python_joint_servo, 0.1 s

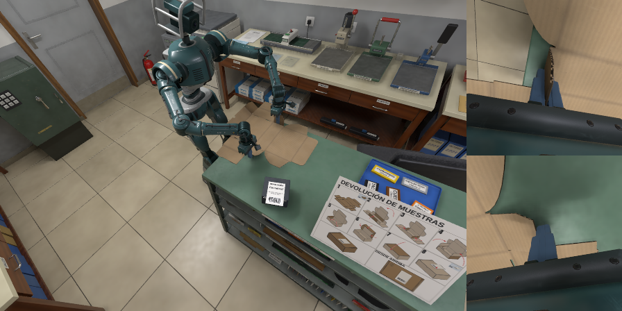R joints 69 33 -78 70 75 -78 35, 570 -208 872, 7 8 -99, 1 -100 -8, 0. L joints 81 21 -99 68 84 -72 49, 567 120 875, 8 -1 -100, 1 -100 1, 2. Torso joints 433. Base. Camera 1019 -816 1786, -44 47 -76, 80 59 -10
right.servo_j([1.206, 0.582, -1.366, 1.227, 1.308, -1.368, 0.618])
right.gripper.move(0.000)
left.servo_j([1.413, 0.374, -1.727, 1.190, 1.458, -1.259, 0.864])
left.gripper.move(0.002)
torso.move(0.433)
base.move(0.000, 0.000, 0.000)

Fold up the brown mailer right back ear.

right.servo_j([1.235, 0.574, -1.354, 1.253, 1.316, -1.409, 0.645])
left.servo_j([1.411, 0.374, -1.727, 1.189, 1.457, -1.256, 0.863])
left.gripper.move(0.000)
